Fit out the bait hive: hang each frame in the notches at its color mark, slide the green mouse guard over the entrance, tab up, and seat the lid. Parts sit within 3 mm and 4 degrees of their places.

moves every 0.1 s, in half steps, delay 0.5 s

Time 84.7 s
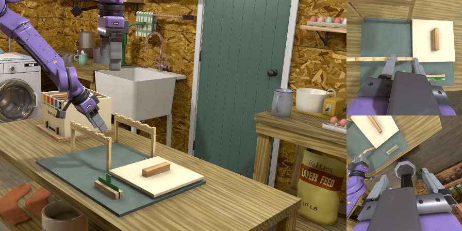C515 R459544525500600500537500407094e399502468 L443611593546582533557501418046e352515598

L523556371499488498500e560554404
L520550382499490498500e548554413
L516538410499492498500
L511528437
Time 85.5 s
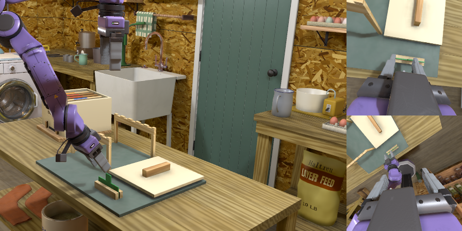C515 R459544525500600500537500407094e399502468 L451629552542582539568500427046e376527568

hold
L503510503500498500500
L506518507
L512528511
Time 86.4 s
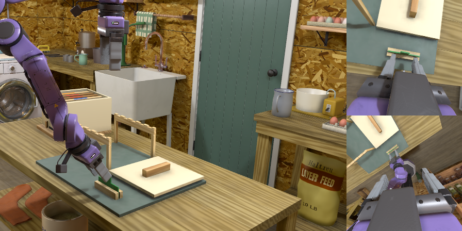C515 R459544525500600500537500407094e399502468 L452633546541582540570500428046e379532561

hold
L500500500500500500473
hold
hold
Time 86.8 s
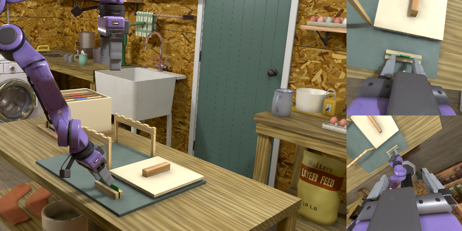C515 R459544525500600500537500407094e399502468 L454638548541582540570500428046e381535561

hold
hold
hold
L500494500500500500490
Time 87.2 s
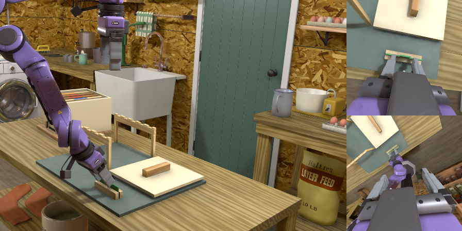C515 R459544525500600500537500407094e399502468 L454638548541582540570500428029e381536561

L500486500
L499468502e493480512
L494454508e489468520
L482446524
L467446543
L447458569500502500500
L433472592e455440569
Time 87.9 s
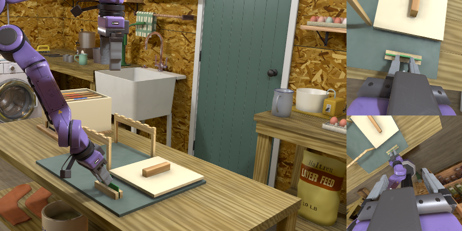C515 R459544525500600500537500407094e399502468 L454637548541582540570500428026e381536561

L421486608502502499500e448448579
L415494616e443456583
L411498619e439462584
L411500619500502500500
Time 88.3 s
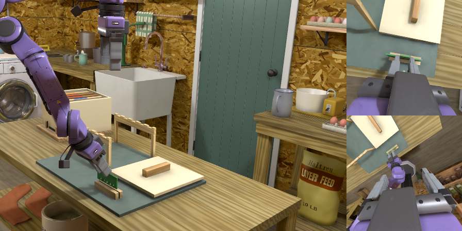C515 R459544525500600500537500407094e399502468 L452630551541582540570500428026e378529565

L409500620
L409500620502502499500
L409500620
L409500620
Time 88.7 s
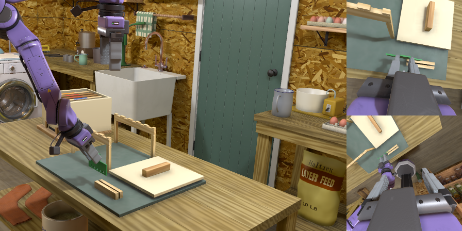C515 R459544525500600500537500407094e399502468 L441626566542581540569500427026e371520577

L411500619500502500500e396496582
L411498619
L411500619502502499500
L409500620
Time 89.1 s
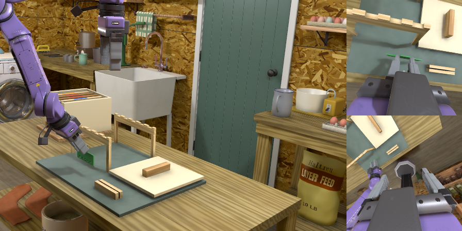C515 R459544525500600500537500407094e399502468 L427626585543581539568500427026e359515590

L409500620
L411500617502502499500e389502534
L411500617e396500523
L411500619e406502514
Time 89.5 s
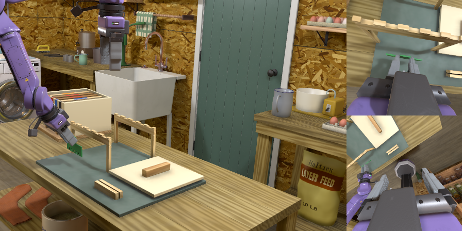C515 R459544525500600500537500407094e399502468 L413626604544581539567500426026e344514603

L414500620e417500507
L417500624500500500500e430500503
L426498627502502499500e446502501
L434498631e461508503
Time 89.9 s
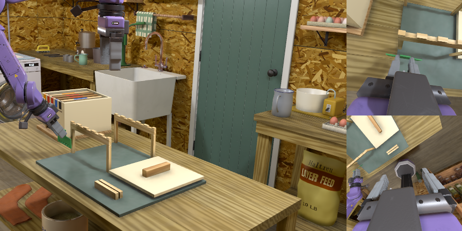C515 R459544525500600500537500407094e399502468 L399626623544580540566500425026e325514611

L441498635e473516508
L448498638e485522513
L453498640502502499500
L455500640
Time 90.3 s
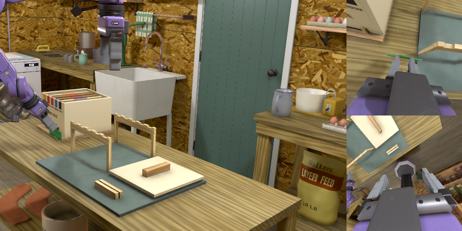C515 R459544525500600500537500407094e399502468 L386626642545580539566500425026e311515613

L459498632e541524513
L465496616e549524511
L475496588e546522510
L482496561e531520508
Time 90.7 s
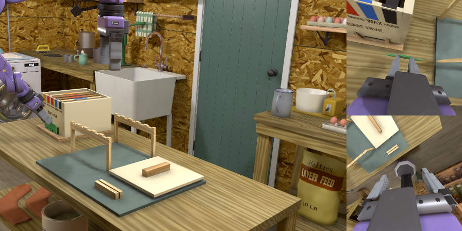C515 R459544525500600500537500407094e399502468 L376626663546580539565500424026e306516614

L491498534501500498500e514512504
L494498516e505508503
Le501502502
hold
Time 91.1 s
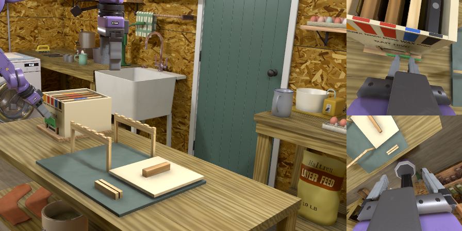C515 R459544525500600500537500407094e399502468 L369626684546580539564500423026e311520616

hold
hold
L502500501
L505502505
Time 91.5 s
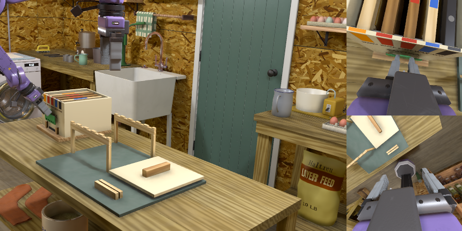C515 R459544525500600500537500407094e399502468 L367626692547579539564500423026e315523617

L506504507
L509508508
L509510508
L508512506502500499500
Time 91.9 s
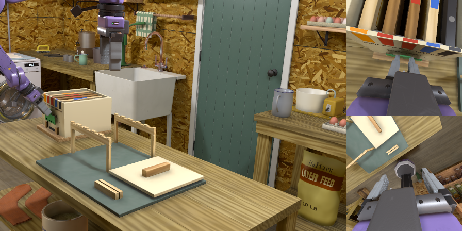C515 R459544525500600500537500407094e399502468 L367626692547579539564500423026e315523617

L504512505
L502514501
L500514500500500500500
L500514500
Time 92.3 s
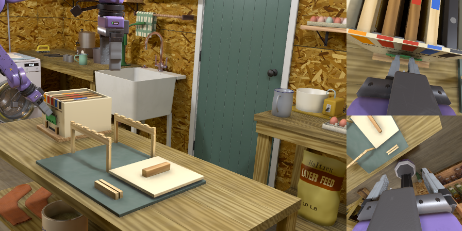C515 R459544525500600500537500407094e399502468 L368627693547579539564500423026e316524617

L500514500
L500514500
L500514500498500501500
L500514500
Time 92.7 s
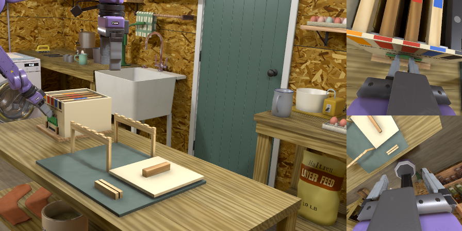C515 R459544525500600500537500407094e399502468 L369629694547579540564500423026e317526618

L500516500
L502514499
L499514498501500502500
L499514498
